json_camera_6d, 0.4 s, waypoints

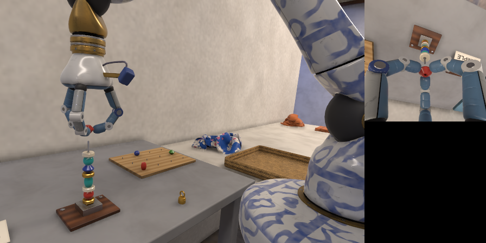R -183 24 428, -7 98 16, -82 3 -57, 17, tips 0 -16 131, 15 8 132, -15 8 132. Base. Camera 272, 7 -98 -16
{"arm": {"position": [-0.183, 0.024, 0.428], "rotation": [0.571, 0.174, -0.802, -0.818, 0.034, -0.575], "gripper": 0.017, "thumb": [0.000, -0.016, 0.131], "index": [0.015, 0.008, 0.132], "middle": [-0.015, 0.008, 0.132]}, "base": [0.000, 0.000, 0.000]}

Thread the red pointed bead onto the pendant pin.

{"arm": {"position": [-0.183, 0.036, 0.431], "rotation": [0.572, 0.173, -0.802, -0.817, 0.033, -0.575], "gripper": 0.003, "thumb": [0.000, -0.013, 0.130], "index": [0.009, 0.005, 0.128], "middle": [-0.009, 0.006, 0.129]}, "base": [0.000, 0.000, 0.000]}
